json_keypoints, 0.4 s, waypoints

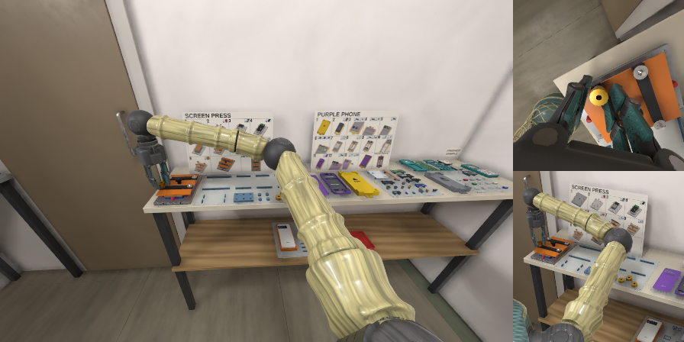R 830 -65 68, -1 0 -100, 25 -97 0, 32. Base. Head -35 28. Camera 125 -52 433, 72 -50 -48, -57 -82 0
{"arm": {"points": [830.9, -65.2, 187.6, 823.6, -39.9, 67.7, 836.7, -90.0, 67.5]}, "base": [0.0, 0.0, 0.000], "head": [-0.603, 0.497]}

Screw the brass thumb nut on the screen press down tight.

{"arm": {"points": [830.8, -65.3, 187.4, 820.8, -49.2, 67.5, 839.1, -81.0, 67.4]}}
